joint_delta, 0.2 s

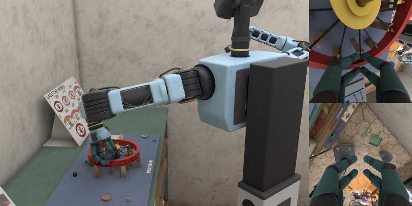R joints 112 88 -85 127 -72 111 -48, 332 -340 333, 0 0 -100, 0 -100 0, 13, tips 19 -14 131, 19 15 131, -19 15 131, -19 -14 131. L joints 69 73 -88 96 -85 93 -118, 361 381 88, -40 -8 -91, -69 -63 36, 0, tips 18 8 130, 19 -8 130, -19 -6 129, -19 6 129. Torso joints 754. Base. Camera -688 904 683, 77 -56 -30, -59 -81 -2

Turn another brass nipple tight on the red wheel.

R500500500500499500500500t500501500i500500500m500499500 L503553490674339452725499t500494497i500513494m500510495r500490495 B500500500
